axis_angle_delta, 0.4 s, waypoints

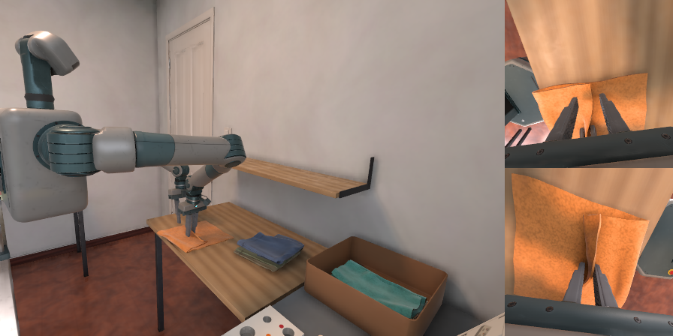R 560 -14 26, 1 14 -99, -100 2 0, 18. L 595 88 52, -3 -16 -99, 98 -17 0, 45. Base. Camera -103 -936 564, 75 63 -19, 65 -76 4

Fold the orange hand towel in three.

right position: 0.7 -3.7 0.0; rotation: -0.16 -0.04 0.99 12.2; gripper: 1.5
left position: 0.0 0.0 0.0; rotation: 0.98 -0.05 -0.19 0.1
base: 0.0 0.0 0.0
